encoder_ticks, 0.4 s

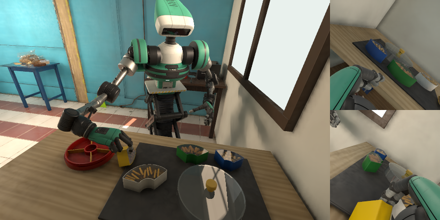R joints 48 37 -2 55 90 -92 -78, 576 -345 60, 9 39 -92, 39 83 39, 40, tips 15 17 124, 24 72 126, 7 72 125, -10 43 56, -22 42 51. L joints -18 41 -16 132 27 -11 79, 401 66 71, 26 -93 -26, -96 -26 -1, 96, tips 15 12 123, 21 -106 124, 4 -106 125, -13 -107 122, -28 -104 102. Torso joints 211. Base. Camera 1055 -333 467, -85 27 -44, 29 96 3
2589,2464,2027,2673,3070,999,1165,40,15,17,124,24,72,126,7,72,125,-10,43,56,-22,42,51,1839,2520,1869,3551,2356,1919,2951,96,15,12,123,21,-106,124,4,-106,125,-13,-107,122,-28,-104,102,211,0,0,2048

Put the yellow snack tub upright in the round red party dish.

2595,2472,2033,2705,3075,986,1201,25,17,40,119,23,60,123,6,61,122,-10,44,55,-22,42,51,1839,2520,1869,3551,2356,1919,2951,96,15,12,123,21,-106,124,4,-106,125,-13,-107,122,-28,-104,102,211,0,0,2048
